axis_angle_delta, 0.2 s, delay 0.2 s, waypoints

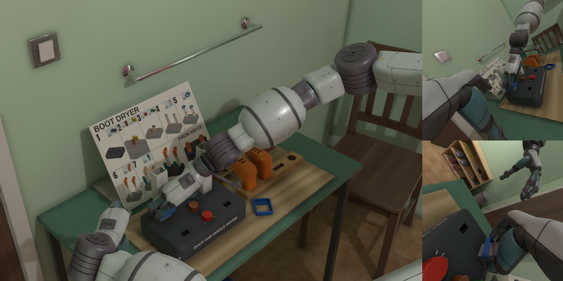R 879 7 121, 53 -12 -84, 33 94 8, 49, tips 19 21 153, 31 94 155, 6 88 153. L 867 247 213, 18 -38 -91, -38 82 -42, 119, tips 22 14 152, 30 -130 154, 6 -130 154. Base. Camera 271 1013 1183, 34 -74 -58, -91 -42 0

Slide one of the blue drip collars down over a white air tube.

right position: 0.0 0.0 -1.6; rotation: -0.42 0.91 0.00 2.0; gripper: 3.4; thumb: 0.2 0.9 -0.1; index: -0.1 -0.7 -0.1; middle: 0.0 0.2 0.1
left position: 0.0 0.0 0.0
base: 0.0 0.0 0.0
